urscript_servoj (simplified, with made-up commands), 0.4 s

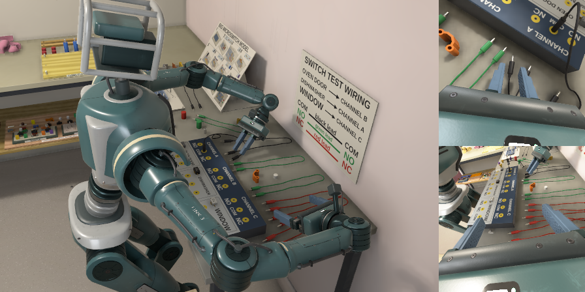R joints 64 76 -69 82 153 -93 84, 404 -327 991, -16 92 -36, 98 17 0, 110. L joints 82 25 -101 59 128 -101 55, 447 140 856, -66 -26 -70, -37 93 0, 27. Torso joints 353. Base. Camera -98 -1016 1750, 31 76 -57, 93 -35 3
right: servoj([1.1145, 1.3195, -1.1966, 1.4250, 2.6685, -1.6209, 1.4604])
right: rq_move(0)
left: servoj([1.4304, 0.4397, -1.7572, 1.0369, 2.2319, -1.7580, 0.9536])
left: rq_move(193)
set_torso([0.353])
set_base([0.000, 0.000, 0.0000])

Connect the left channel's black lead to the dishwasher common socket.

left: servoj([1.3928, 0.4444, -1.7590, 1.0574, 2.2119, -1.7165, 0.9513])
